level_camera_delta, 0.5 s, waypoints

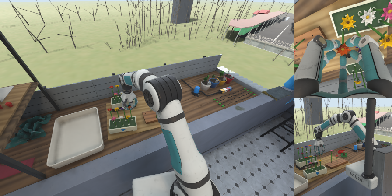R -132 632 605, 1 100 0, -52 0 86, 32, tips 0 -23 146, 24 -8 146, 14 20 146, -15 20 146, -25 -8 146. Base. Camera 864, 0 67 74, 100 0 0

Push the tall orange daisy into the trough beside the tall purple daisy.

R512440494500500500518t500490501i508498500m505507500r495507500l493498501
